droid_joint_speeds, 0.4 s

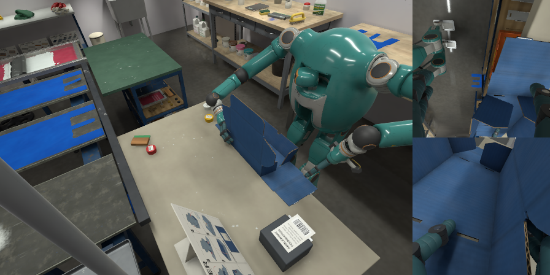R joints 47 37 -27 80 103 -69 -1, 511 -60 31, 1 88 -48, 92 18 34, 69, tips 0 -43 146, 12 43 147, -12 43 147. L joints 54 98 -52 121 110 -61 -145, 362 300 82, 3 -37 -93, 100 4 2, 126, tips 0 75 145, 12 -74 147, -12 -75 147. Torso joints 471. Base. Camera 979 591 817, -31 -65 -69, -86 50 -9

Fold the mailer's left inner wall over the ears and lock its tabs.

[0.00, 0.00, 0.00, 0.00, 0.00, 0.00, 0.00, 0.42, 0.000, 0.000, 0.000, 0.000, 0.000, 0.000, 0.000, 0.000, 0.000, -0.64, 0.44, -0.23, -0.14, 1.05, 0.89, -0.98, 0.00, 0.000, 0.000, 0.000, 0.000, 0.000, 0.000, 0.000, 0.000, 0.000, 0.000, 0.000, 0.000, 0.000]
